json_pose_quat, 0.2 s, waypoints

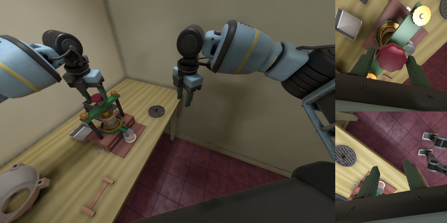R 523 -155 280, 0 0 -100, -95 -30 0, 46. L 628 203 267, 8 -1 -100, -18 -98 -1, 61. Base. Head -12 45. Camera 187 -17 569, 69 -15 -71, -21 -98 0
{"right": {"position": [0.523, -0.155, 0.280], "rotation": [0.001, 0.806, -0.592, 0.001], "gripper": 0.046}, "left": {"position": [0.628, 0.203, 0.267], "rotation": [0.000, 0.995, -0.093, 0.038], "gripper": 0.061}, "base": [0.000, 0.000, 0.000], "head": [-0.209, 0.784]}

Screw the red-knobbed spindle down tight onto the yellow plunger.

{"right": {"rotation": [0.000, 0.806, -0.592, -0.005]}, "left": {"position": [0.629, 0.202, 0.268], "rotation": [-0.017, 0.932, 0.361, 0.034]}, "head": [-0.206, 0.784]}
